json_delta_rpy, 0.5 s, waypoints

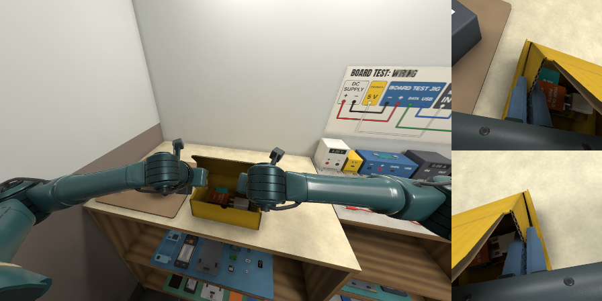R 462 -8 133, 68 -1 -73, -8 -99 -6, 3. L 466 190 130, 69 -1 -72, 6 -100 7, 4. Base. Camera 117 19 470, 84 18 -51, 21 -98 0

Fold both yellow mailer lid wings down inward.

{"right": {"position": {"x": 1.3, "y": -0.7, "z": -0.9}, "rotation": {"roll": 0.2, "pitch": 0.3, "yaw": -0.2}, "grip": 0.32}, "left": {"position": {"x": 0.2, "y": 0.2, "z": -1.7}, "rotation": {"roll": -0.1, "pitch": 0.4, "yaw": 0.1}, "grip": 0.04}, "base": {"forward": -0.5, "left": -0.1, "turn_left": 0.0}}
